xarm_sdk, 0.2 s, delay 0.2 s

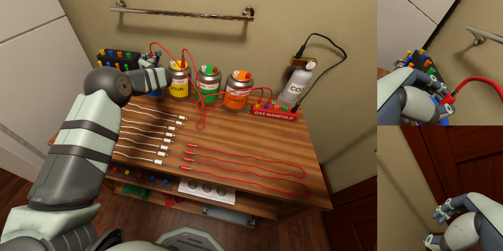R 496 -501 167, 90 -7 -42, -16 -97 -18, 26, tips 12 20 104, 20 58 105, 6 59 105, -8 34 55. L 769 350 236, 100 0 -5, 0 -100 5, 10, tips 12 -27 105, 20 -50 105, 4 -50 105, -8 -36 47. Base. Head 14 50. Camera 130 18 583, 62 15 -77, 24 -97 0
right.set_servo_cartesian([496.5, -501.2, 167.0, -157.5, -62.7, -29.4])
right.set_gripper_position(274)
right.move_thumb(12.3, 20.1, 104.4)
right.move_index(20.0, 58.5, 105.5)
right.move_middle(5.7, 59.0, 104.8)
right.move_ring(-8.2, 34.1, 55.4)
left.set_servo_cartesian([769.3, 349.6, 236.1, 133.6, -86.1, 46.6])
left.set_gripper_position(107)
left.move_thumb(12.0, -27.5, 104.6)
left.move_index(20.0, -50.1, 105.1)
left.move_middle(4.4, -50.3, 105.0)
left.move_ring(-8.2, -35.9, 46.7)
base.move(0.0, 0.0, 0.0)
head.move(13.7, 50.0)

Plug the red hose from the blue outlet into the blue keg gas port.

right.set_servo_cartesian([496.5, -501.2, 167.1, -157.5, -62.7, -29.4])
right.set_gripper_position(273)
right.move_thumb(12.2, 20.2, 104.4)
right.move_index(20.1, 58.4, 105.5)
right.move_middle(5.7, 58.9, 104.8)
right.move_ring(-8.2, 34.1, 55.5)
left.set_servo_cartesian([769.4, 349.7, 229.7, 133.6, -86.0, 46.6])
left.set_gripper_position(5)
left.move_thumb(15.3, -51.4, 94.7)
left.move_index(18.1, -39.6, 101.0)
left.move_middle(4.2, -39.1, 99.7)
left.move_ring(-8.2, -35.5, 47.1)
base.move(0.0, 0.1, 0.0)
head.move(13.6, 50.0)
